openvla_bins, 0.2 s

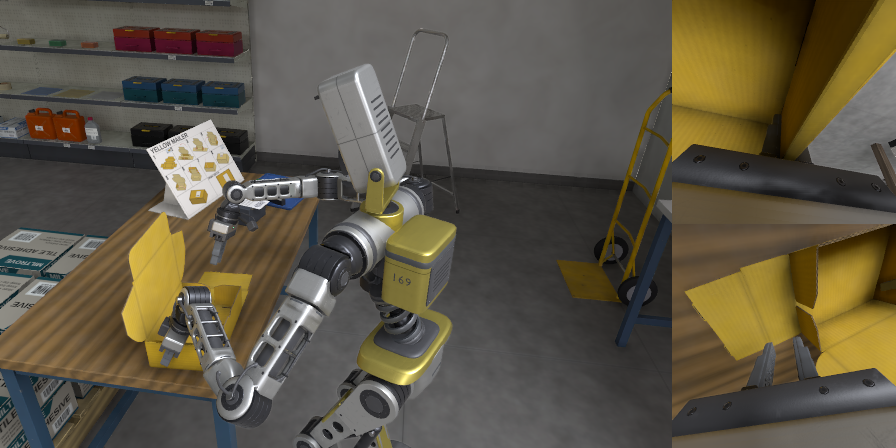R -356 104 1487, -29 94 15, -7 14 -99, 26. L -418 332 1240, -46 76 46, -8 48 -88, 9. Base. Camera 1723, 3 -88 -48

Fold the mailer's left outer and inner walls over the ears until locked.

131 127 133 124 129 129 61 128 127 127 128 128 128 18 128 128 128
